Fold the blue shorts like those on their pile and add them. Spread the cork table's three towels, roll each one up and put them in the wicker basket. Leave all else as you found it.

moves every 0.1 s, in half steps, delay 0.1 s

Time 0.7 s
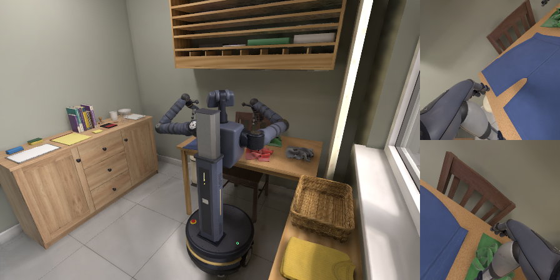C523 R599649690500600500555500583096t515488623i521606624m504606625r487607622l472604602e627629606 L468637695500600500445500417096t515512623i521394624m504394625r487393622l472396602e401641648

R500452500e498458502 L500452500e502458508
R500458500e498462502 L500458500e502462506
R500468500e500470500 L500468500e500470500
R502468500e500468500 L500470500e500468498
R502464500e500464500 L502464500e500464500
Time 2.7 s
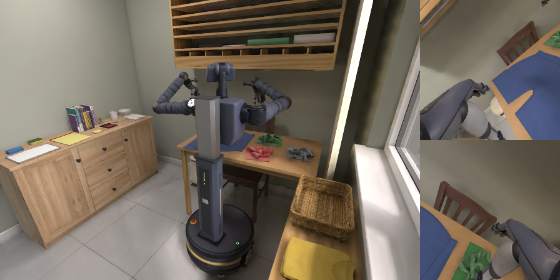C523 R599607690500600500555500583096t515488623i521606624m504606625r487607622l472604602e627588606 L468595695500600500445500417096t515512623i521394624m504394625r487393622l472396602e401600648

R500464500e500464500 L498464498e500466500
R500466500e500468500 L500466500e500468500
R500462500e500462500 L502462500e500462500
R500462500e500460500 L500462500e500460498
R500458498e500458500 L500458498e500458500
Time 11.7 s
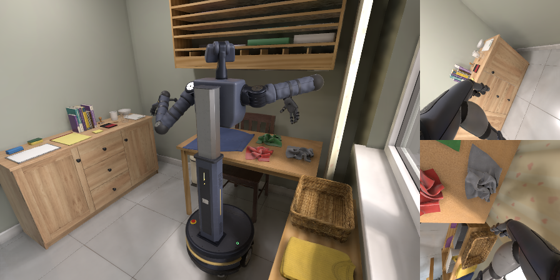C523 R630611595459548422574567502096t515488623i521606624m504606625r487607622l472604602e649550556 L393624670474596493553508415096t515512623i521394624m504394625r487393622l472396602e418619584

L549518560512524495500e505516524
L547518562512524495500
L547516562510524497500
L551516558510524497500
L564512541506526494500
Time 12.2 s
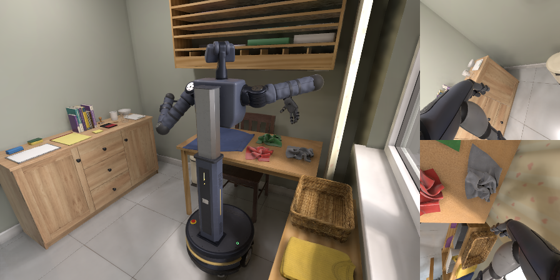C523 R630611595459548422574567502096t515488623i521606624m504606625r487607622l472604602e649550556 L407629688477597507533515407096t515512623i521394624m504394625r487393622l472396602e418623591

L577508524502528494500
L585504516500530494500
L585504516500530494500
L585506518500530492500
L585506518500530492500
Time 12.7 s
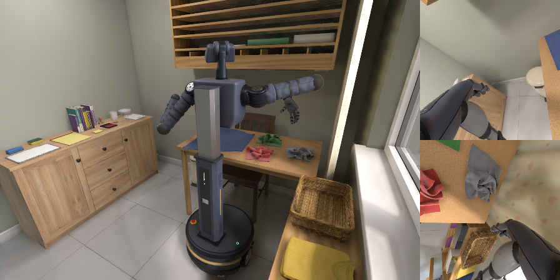C523 R630611595459548422574567502096t515488623i521606624m504606625r487607622l472604602e649550556 L427631696484598514509516402096t515512623i521394624m504394625r487393622l472396602e418624596

L585506516500530494500
L585504516500530494500
L585504518500530492500
L585504518500530492500
L585506518500528494500
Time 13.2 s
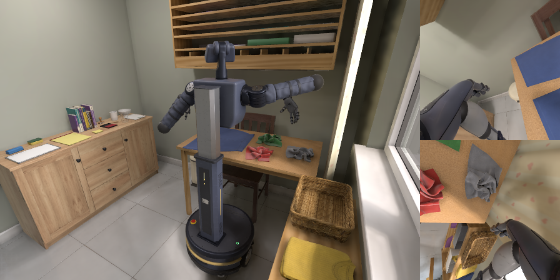C523 R630611595459548422574567502096t515488623i521606624m504606625r487607622l472604602e649550556 L451633701495598517481515403096t515512623i521394624m504394625r487393622l472396602e418625605

L585506518500528494500
L585506518500530494500
L585506518500530492500
L585504518500530492500
L579504516500528494500
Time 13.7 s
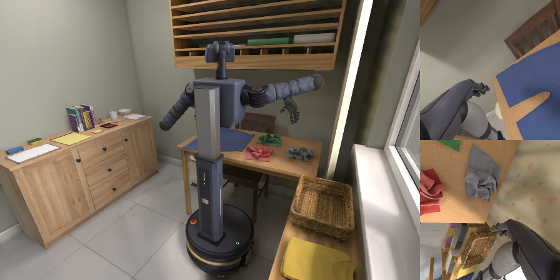C523 R630611595459548422574567502096t515488623i521606624m504606625r487607622l472604602e649550556 L475635705505599516456516412096t515512623i521394624m504394625r487393622l472396602e418625619

L549502510500516496500
L516500503500506498500
L500500500
hold
hold
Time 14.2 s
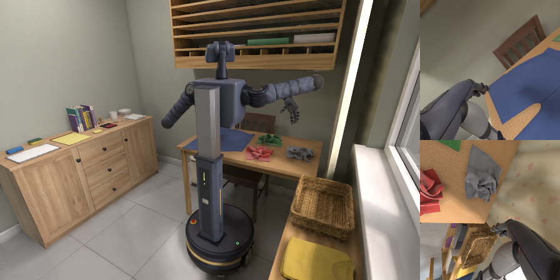C523 R630611595459548422574567502096t515488623i521606624m504606625r487607622l472604602e649550556 L486635708509599514445517418096t515512623i521394624m504394625r487393622l472396602e419625627

hold
B498500499
B494500496
B487500492
B479500488
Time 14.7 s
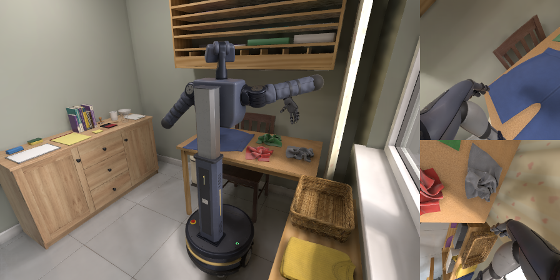C523 R630611594459548422574567502096t515488623i521606624m504606625r487607622l472604602e648550554 L486635707509599514445517418096t515512623i521394624m504394625r487393622l472396602e419625627

B472500484
B465501480
L500498498 B459501476
R500498496 B454501474
B448501472
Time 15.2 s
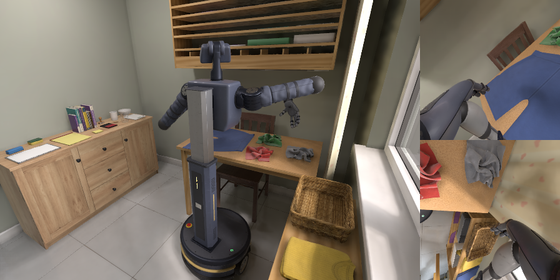C523 R622611573454548425574567497096t515488623i521606624m504606625r487607622l472604602e638550532 L486635695510599514440517422096t515512623i521394624m504394625r487393622l472396602e414625619

B443502468
B439502466
B436502464
B433502463
B430503461
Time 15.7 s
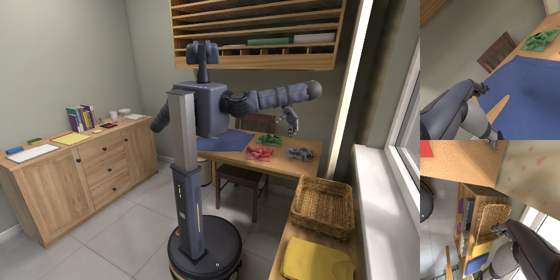C523 R603611534445548432573567488096t515488623i521606624m504606625r487607622l472604602e614550492 L483635672512599512431517430096t515512623i521394624m504394625r487393622l472396602e402625606

B428503460
B428503460
B428503461
B429503461
B430503462
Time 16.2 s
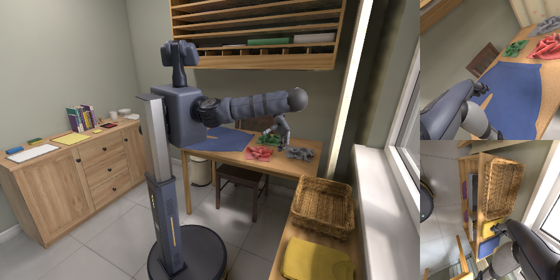C523 R573611489435548441570567477096t515488623i521606624m504606625r487607622l472604602e577550446 L476635644514598511421517442096t515512623i521394624m504394625r487393622l472396602e386625591

B433502463
L500500500 B435502465
B439502466
B443502467
B448502471
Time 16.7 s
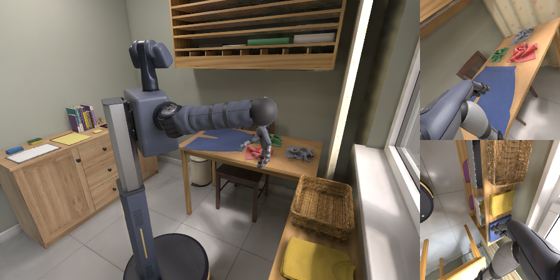C523 R540610452427548451566567467096t515488623i521606624m504606625r487607622l472604602e538550409 L465635620515598509413517453096t515512623i521394624m504394625r487393622l472396602e369625580

B453502474
B459501478
B465501482
R502502504 L500502502 B471501485
B478501488
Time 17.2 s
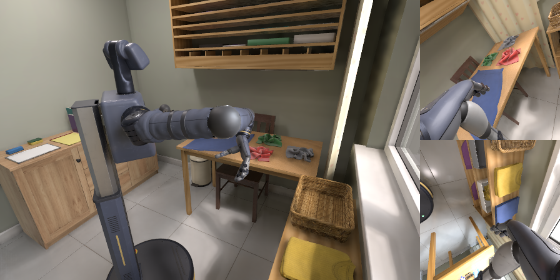C523 R514610430423548458563567461096t515488623i521606624m504606625r487607622l472604602e508550388 L456635604516598507409517462096t515512623i521394624m504394625r487393622l472396602e356625574

B486500493
R504500502 B493500497
hold
hold
hold
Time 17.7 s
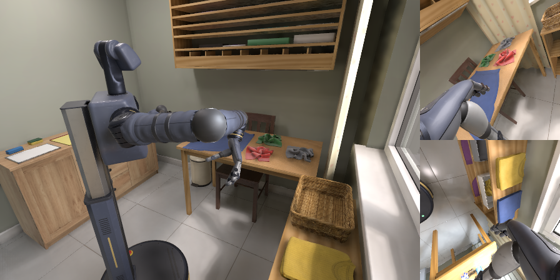C523 R507611425422548460562567460096t515488623i521606624m504606625r487607622l472604602e500550383 L453635600516598507408517464096t515512623i521394624m504394625r487393622l472396602e352625572

hold
hold
hold
hold
R502502502500500498500t500501500i500499500m500499500r500499500 Lt500499500i500501500m500501500r500501500l500501500
